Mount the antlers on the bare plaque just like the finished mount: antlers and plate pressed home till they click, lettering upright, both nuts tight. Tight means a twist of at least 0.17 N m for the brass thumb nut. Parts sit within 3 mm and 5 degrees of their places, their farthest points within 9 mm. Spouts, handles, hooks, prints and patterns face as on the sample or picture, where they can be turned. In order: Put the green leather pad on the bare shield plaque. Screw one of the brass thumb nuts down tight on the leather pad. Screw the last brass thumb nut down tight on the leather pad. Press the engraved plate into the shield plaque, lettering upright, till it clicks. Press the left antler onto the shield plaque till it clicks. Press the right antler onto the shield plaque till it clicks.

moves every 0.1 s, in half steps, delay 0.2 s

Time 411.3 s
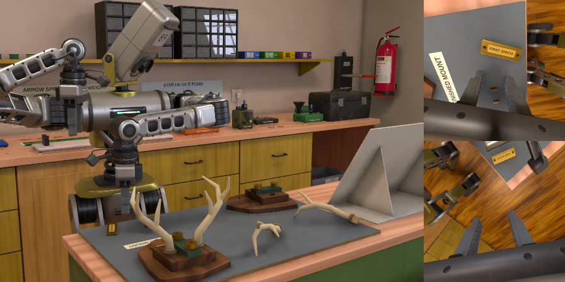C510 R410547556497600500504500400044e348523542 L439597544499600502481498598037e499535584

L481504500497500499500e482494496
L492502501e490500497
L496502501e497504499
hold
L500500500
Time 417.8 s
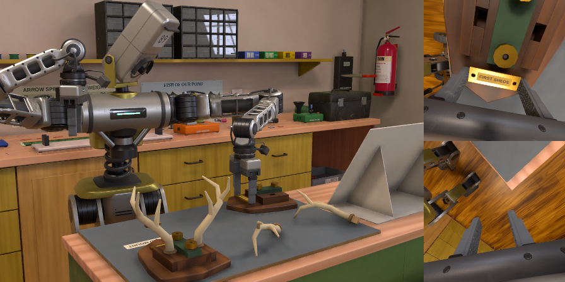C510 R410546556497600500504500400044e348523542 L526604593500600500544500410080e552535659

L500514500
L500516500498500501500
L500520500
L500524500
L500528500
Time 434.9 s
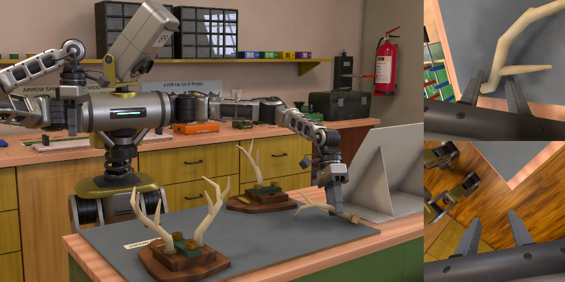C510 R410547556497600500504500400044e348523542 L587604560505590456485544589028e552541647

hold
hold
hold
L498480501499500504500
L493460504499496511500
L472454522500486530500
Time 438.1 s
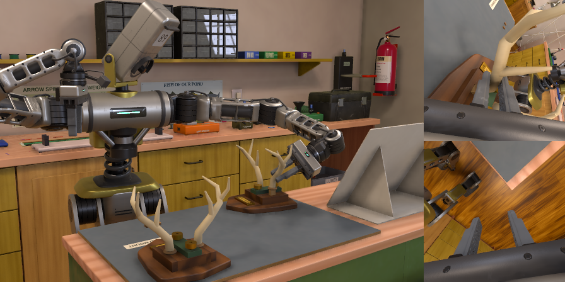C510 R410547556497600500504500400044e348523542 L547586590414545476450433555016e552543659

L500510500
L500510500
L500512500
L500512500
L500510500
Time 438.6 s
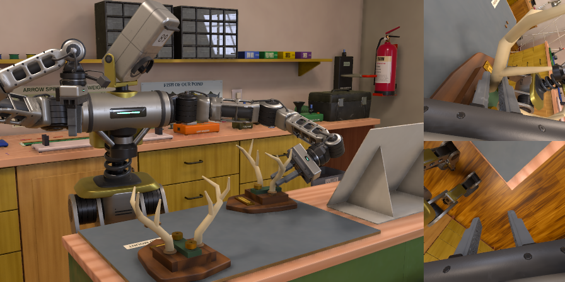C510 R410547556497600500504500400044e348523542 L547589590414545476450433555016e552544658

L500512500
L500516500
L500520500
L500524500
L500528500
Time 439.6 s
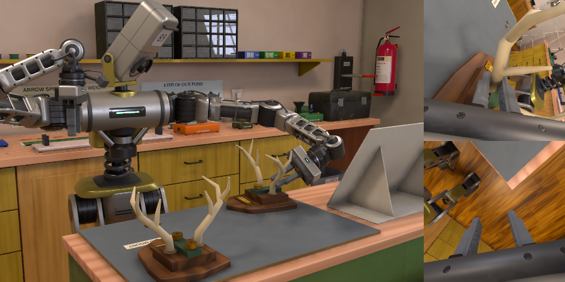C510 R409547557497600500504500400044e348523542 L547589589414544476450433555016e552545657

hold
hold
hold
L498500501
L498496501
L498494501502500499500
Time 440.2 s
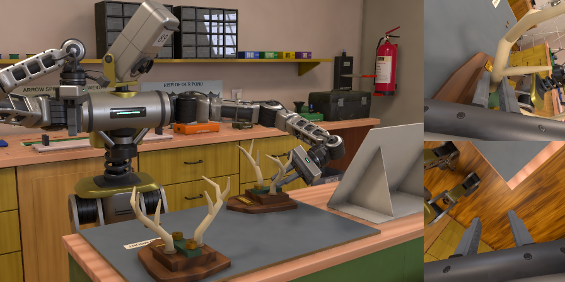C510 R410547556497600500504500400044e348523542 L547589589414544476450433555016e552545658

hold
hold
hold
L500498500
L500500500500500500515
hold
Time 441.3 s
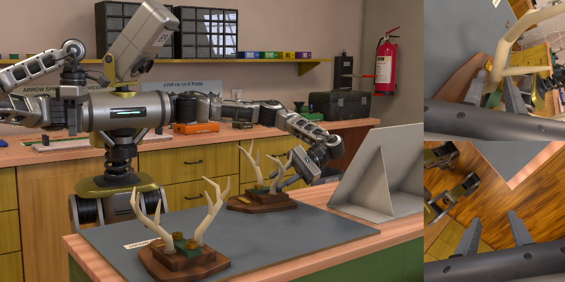C510 R410547556497600500504500400044e348523542 L547589590414545476450433555031e552545658

L533478510
L537448510
L532420508
L518398504
L506388500503502501520
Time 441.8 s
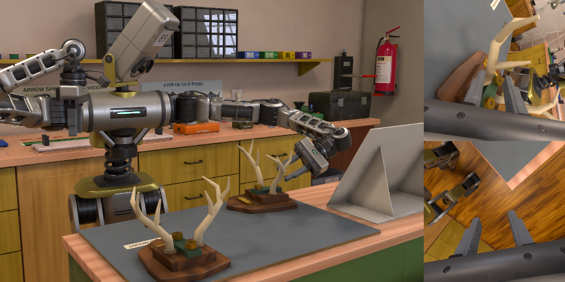C510 R410547556497600500504500400044e348523542 L555578592414545476449433555031e553542657

L500388500
L500396500500500500500e499466496
L500422500e500460494
L499450498e496458495
L499476498e497472497
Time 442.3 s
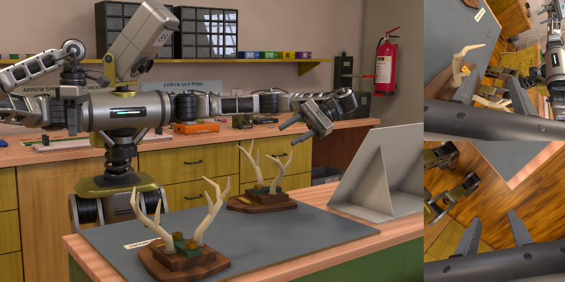C510 R410546556497600500504500400044e348523542 L556550592414545476450433554051e552533656

L500492500
hold
hold
hold
hold
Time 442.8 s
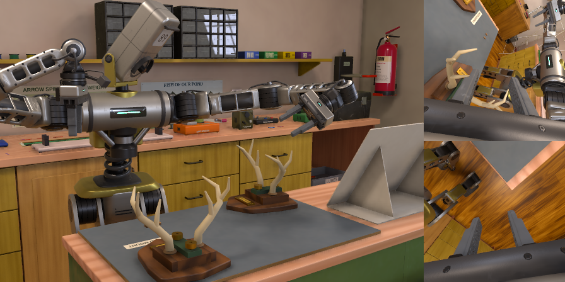C510 R410547556497600500504500400044e348523542 L555547591414545476450433554051e552529655

hold
hold
hold
hold
hold
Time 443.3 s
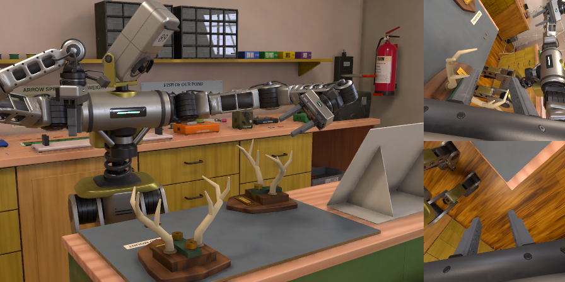C510 R410547556497600500504500400044e348523542 L555547591414545476450433554051e552530655

done
